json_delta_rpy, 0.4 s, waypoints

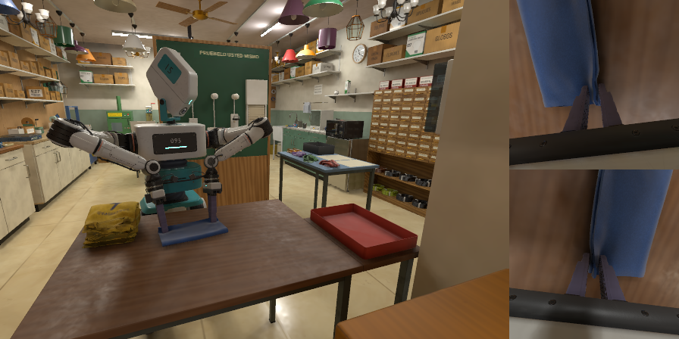R 364 -116 818, 25 9 -96, 97 -2 25, 19. L 369 90 818, 25 -9 -96, -97 2 -25, 19. Base. Camera 1370 -261 1306, -85 48 -24, 49 87 0

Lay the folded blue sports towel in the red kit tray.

{"right": {"position": {"x": 4.5, "y": -0.2, "z": -1.8}, "rotation": {"roll": -0.3, "pitch": -2.6, "yaw": -0.1}, "grip": 0.08}, "left": {"position": {"x": 4.4, "y": 0.3, "z": -1.5}, "rotation": {"roll": 0.1, "pitch": -2.7, "yaw": -0.1}, "grip": 0.07}}
